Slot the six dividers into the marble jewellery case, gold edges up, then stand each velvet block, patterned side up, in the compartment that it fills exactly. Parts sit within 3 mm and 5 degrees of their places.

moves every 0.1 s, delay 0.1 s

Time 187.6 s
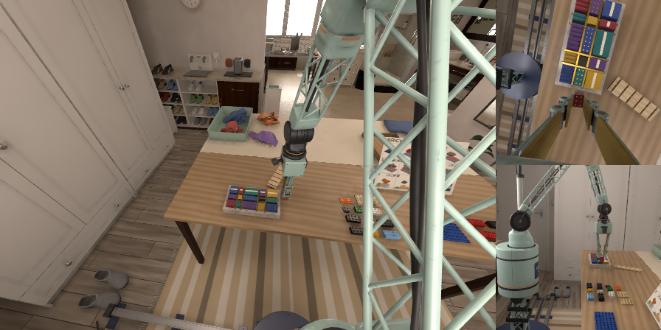C542 R540664382502600500505499600026e541472332

R452501502499504502500
R461501501499503503500
R472503501500503503500
R481505501
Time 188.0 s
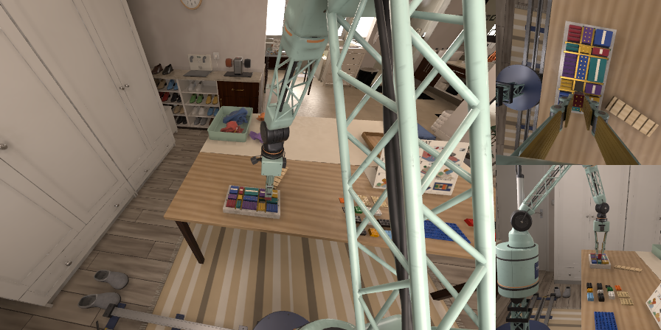C542 R521664382502600500511500599026e530474332

R491506501500501502500
R497505501
hold
hold
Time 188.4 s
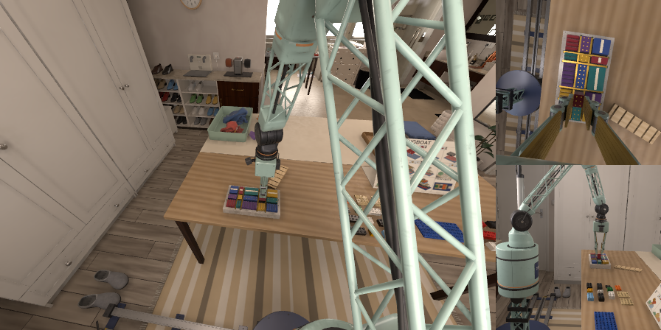C542 R518666383500600500513500599026e529475334

hold
R500505500
R499510500
R499513500
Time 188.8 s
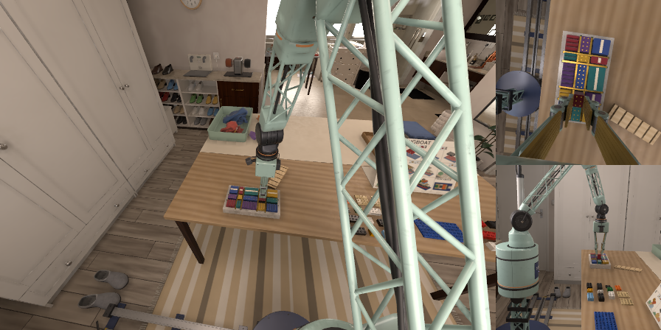C542 R518667383500600500513500599026e529476335

R500512500
R500511500
R500511500
R500509500
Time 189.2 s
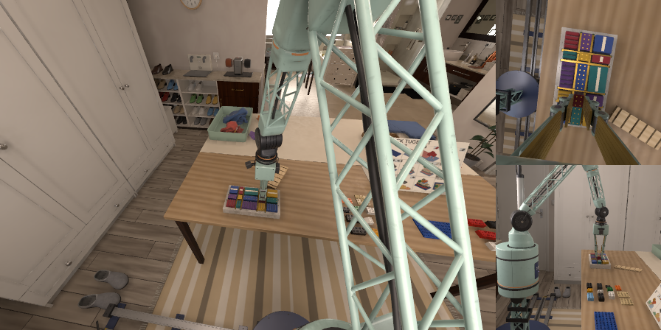C542 R517673383500600500513500599026e528479339

R500508500
R500506500
R500504500
R500502500
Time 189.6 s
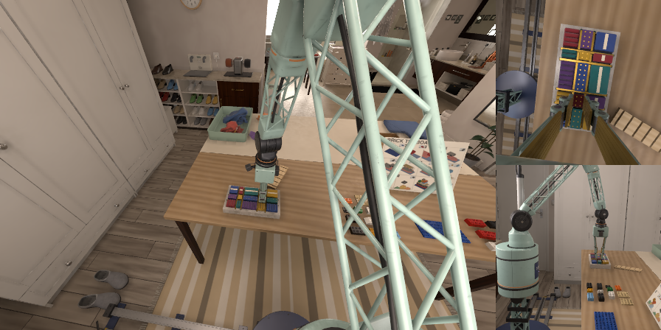C542 R517676383500600500513500599026e527481341

hold
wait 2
R500500500500500500510
R500500500500500500508
hold
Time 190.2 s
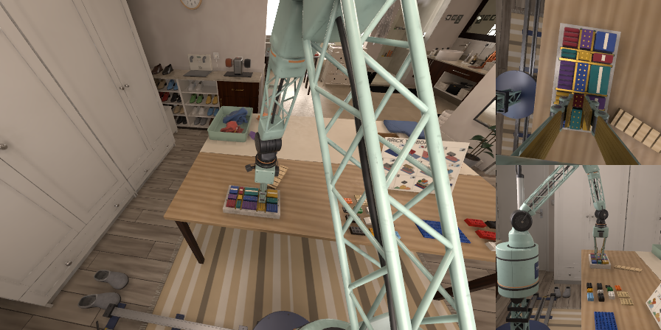C542 R517676383500600500513500599027e527481341

hold
R500498500
R500490500
R500478500
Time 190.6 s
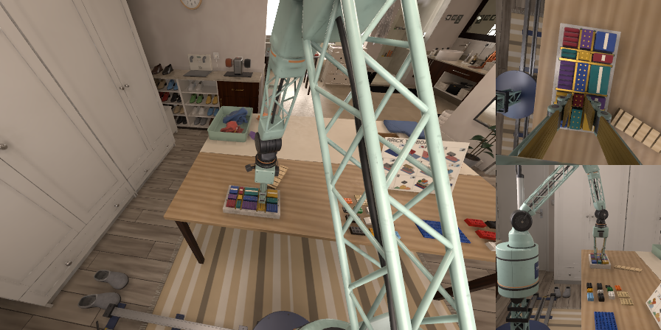C542 R517675383500600500513500599034e528480340

R498462500
R496451501
R490446502
R484449503
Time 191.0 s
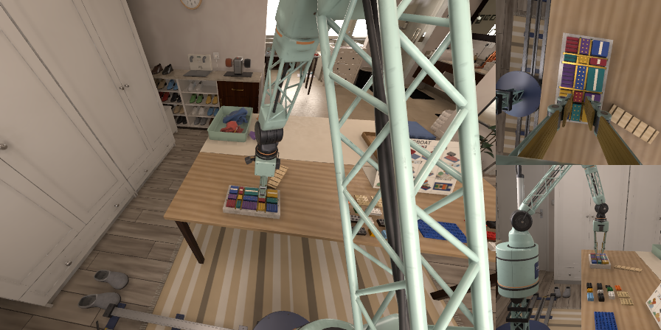C542 R516659383500600501513499599034e530469326

R477462504
R473477506
R476490506
R482494504
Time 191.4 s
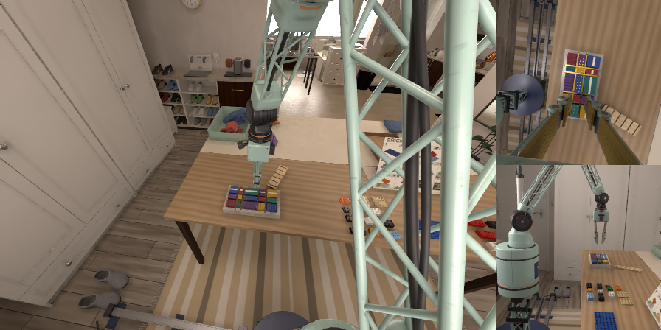C542 R507645385500600500513500599034e527465318

R489497502
R493499501
hold
R500500500
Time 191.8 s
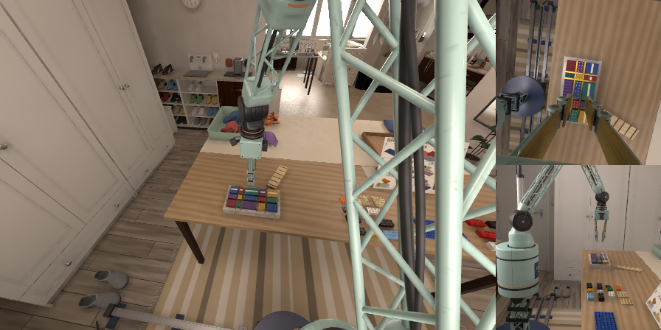C542 R503644385500600500512500599034e525465318

hold
hold
hold
hold
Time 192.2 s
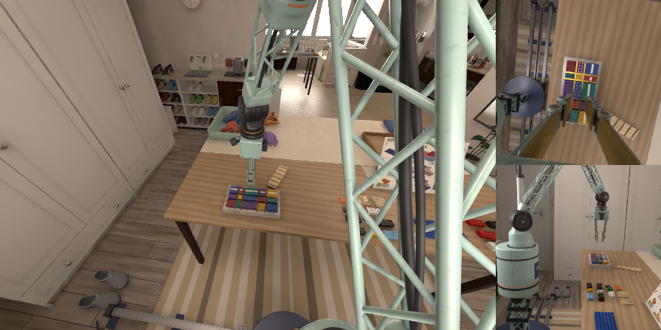C542 R503644386500600500513500599034e525465318

hold
hold
hold
hold
